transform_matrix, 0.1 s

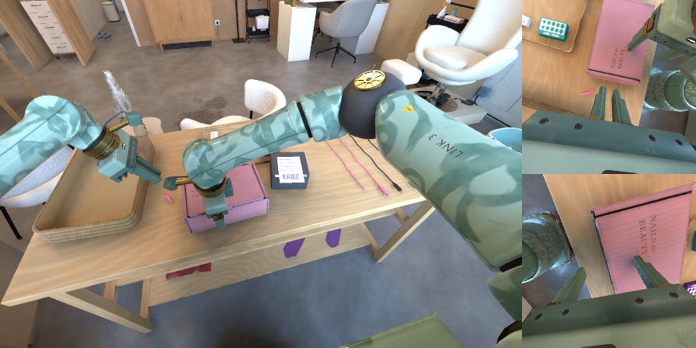R 483 7 90, 17 1 -99, 98 3 17, 87. L 563 144 172, 4 -46 -89, -100 -4 -2, 12. Base. Head -15 47. Camera 134 -20 579, 66 -17 -73, -26 -97 0
right matrix: -0.035 0.985 0.171 0.483 0.999 0.034 0.006 0.007 0.001 0.171 -0.985 0.090; gripper: 0.087
left matrix: 0.030 -0.999 0.038 0.563 -0.887 -0.044 -0.460 0.144 0.461 -0.020 -0.887 0.172; gripper: 0.012
base: 0.000 0.000 0.000
head: -0.259 0.821

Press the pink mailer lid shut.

right matrix: -0.034 0.985 0.169 0.483 0.999 0.034 0.005 0.008 -0.001 0.169 -0.986 0.086
left matrix: 0.031 -0.999 0.039 0.563 -0.887 -0.045 -0.460 0.143 0.461 -0.020 -0.887 0.172
head: -0.257 0.821
